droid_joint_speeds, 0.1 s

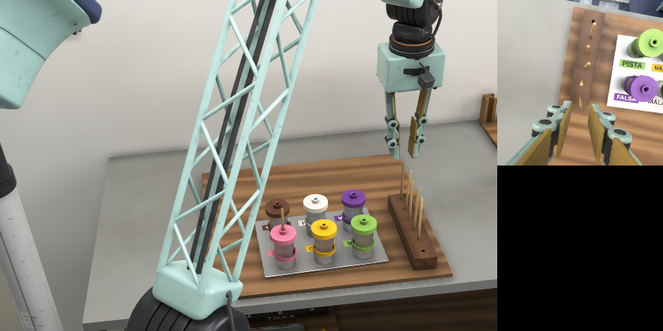R joints 21 27 105 0 48 -44, 697 -262 192, 0 0 -100, -38 93 0, 28. Torso joints 49. Base. Camera -603 -329 1047, 78 26 -57, 27 -96 -7

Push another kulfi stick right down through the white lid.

[0.00, 0.09, 0.09, 0.00, -0.19, -0.01, 0.84, 0.000, 0.000, 0.000, 0.00]
